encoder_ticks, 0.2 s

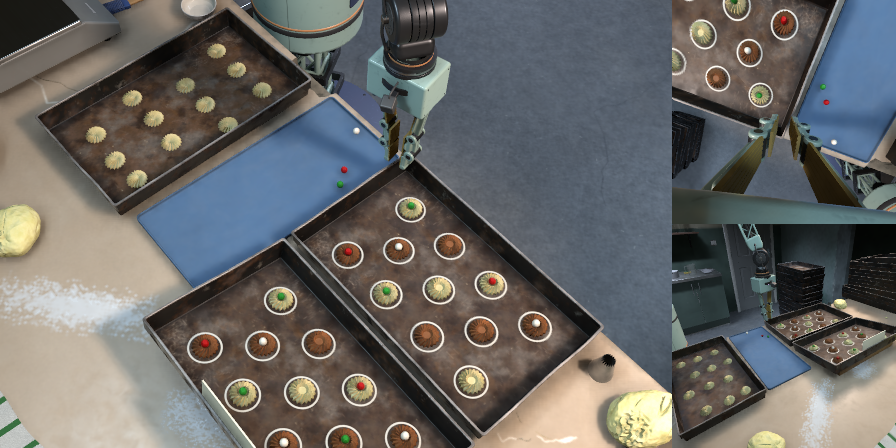R joints 57 39 121 0 18 52, 381 -548 962, 1 -2 -100, -94 33 -2, 23. Torso joints 222. Base. Camera 534 -1454 2111, -16 52 -84, 95 31 1
2701,2490,3430,2051,2256,2635,23,222,0,0,2048

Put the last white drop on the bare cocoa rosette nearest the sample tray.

2720,2474,3493,2046,2226,2678,23,222,0,0,2048
